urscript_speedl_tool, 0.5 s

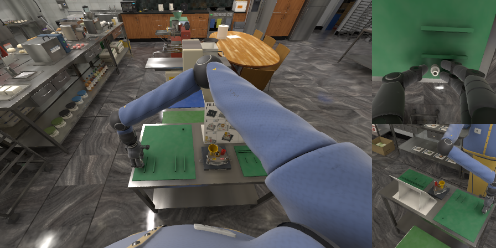R -290 778 408, 0 100 0, 1 0 -100, 28, tips 0 -26 176, 15 25 178, -15 25 178. Base. Camera 808, 0 73 68, 100 0 0

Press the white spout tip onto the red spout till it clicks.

speedl(in_tool([0.000, 0.000, 0.000, 0.00, 0.00, 0.00]), a=5)
rq_move(226)
set_thumb([0.000, 0.011, 0.001])
set_index([0.000, -0.014, 0.000])
set_middle([0.000, -0.012, 0.000])
set_base([0.000, 0.000, 0.000])
